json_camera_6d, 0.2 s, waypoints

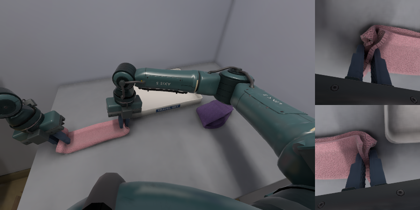R -129 73 529, -18 75 64, 91 -12 40, 9. L -323 126 475, 19 64 75, 91 -40 11, 12. Base. Head -17 45. Camera 1263, 0 -71 -70
{"right": {"position": [-0.129, 0.073, 0.529], "rotation": [-0.380, -0.651, 0.657, 0.907, -0.124, 0.402], "gripper": 0.009}, "left": {"position": [-0.323, 0.126, 0.475], "rotation": [-0.366, -0.663, 0.654, 0.912, -0.396, 0.108], "gripper": 0.012}, "base": [0.000, 0.000, 0.000], "head": [-0.301, 0.779]}

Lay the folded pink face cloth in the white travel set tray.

{"right": {"position": [-0.123, 0.061, 0.522], "rotation": [-0.380, -0.649, 0.659, 0.909, -0.131, 0.395], "gripper": 0.004}, "left": {"position": [-0.317, 0.113, 0.467], "rotation": [-0.366, -0.660, 0.656, 0.913, -0.393, 0.114], "gripper": 0.001}, "base": [0.000, 0.000, 0.000], "head": [-0.302, 0.778]}
